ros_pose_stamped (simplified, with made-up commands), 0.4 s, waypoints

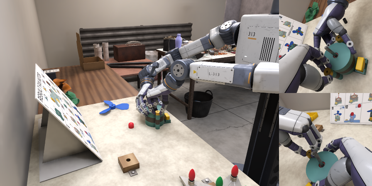R 581 -111 63, -20 77 -60, 97 25 1, 78, tips 15 -2 125, 23 90 126, 6 91 125, -11 43 56, -22 42 51. L 588 -58 83, 0 0 -100, -54 84 0, 12, tips 14 -32 124, 25 -60 125, 6 -59 125, -10 -43 55, -22 -41 51. Base. Camera 942 578 462, -36 -85 -38, -92 40 -2
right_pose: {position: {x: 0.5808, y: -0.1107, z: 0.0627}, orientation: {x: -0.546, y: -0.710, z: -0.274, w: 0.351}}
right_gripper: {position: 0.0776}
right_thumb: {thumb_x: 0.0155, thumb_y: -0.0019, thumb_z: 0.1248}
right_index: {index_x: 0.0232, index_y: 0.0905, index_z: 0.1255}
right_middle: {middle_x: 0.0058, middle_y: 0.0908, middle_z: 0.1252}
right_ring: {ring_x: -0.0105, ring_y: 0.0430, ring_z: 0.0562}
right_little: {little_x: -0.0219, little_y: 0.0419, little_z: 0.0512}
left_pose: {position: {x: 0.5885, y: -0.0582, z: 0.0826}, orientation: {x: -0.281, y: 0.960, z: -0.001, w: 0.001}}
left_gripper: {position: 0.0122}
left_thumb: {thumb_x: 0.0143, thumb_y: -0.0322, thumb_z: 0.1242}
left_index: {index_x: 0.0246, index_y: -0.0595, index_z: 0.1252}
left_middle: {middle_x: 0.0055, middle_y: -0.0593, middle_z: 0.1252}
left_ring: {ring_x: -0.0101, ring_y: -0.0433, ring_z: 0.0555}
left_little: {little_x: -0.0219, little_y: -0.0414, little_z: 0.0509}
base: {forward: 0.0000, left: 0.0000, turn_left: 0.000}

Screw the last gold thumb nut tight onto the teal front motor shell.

right_pose: {position: {x: 0.5807, y: -0.1104, z: 0.0631}, orientation: {x: -0.545, y: -0.710, z: -0.273, w: 0.352}}
right_gripper: {position: 0.0627}
right_thumb: {thumb_x: 0.0157, thumb_y: 0.0201, thumb_z: 0.1258}
right_index: {index_x: 0.0224, index_y: 0.0812, index_z: 0.1266}
right_middle: {middle_x: 0.0067, middle_y: 0.0805, middle_z: 0.1251}
right_ring: {ring_x: -0.0108, ring_y: 0.0433, ring_z: 0.0560}
right_little: {little_x: -0.0214, little_y: 0.0415, little_z: 0.0515}
left_pose: {position: {x: 0.5875, y: -0.0585, z: 0.0816}, orientation: {x: -0.277, y: 0.961, z: 0.004, w: 0.000}}
left_gripper: {position: 0.0000}
left_thumb: {thumb_x: 0.0092, thumb_y: -0.0609, thumb_z: 0.1120}
left_index: {index_x: 0.0208, index_y: -0.0441, index_z: 0.1191}
left_middle: {middle_x: 0.0052, middle_y: -0.0459, middle_z: 0.1182}
left_ring: {ring_x: -0.0104, ring_y: -0.0428, ring_z: 0.0556}
left_little: {little_x: -0.0212, little_y: -0.0407, little_z: 0.0511}
base: {forward: 0.0001, left: 0.0000, turn_left: 0.000}
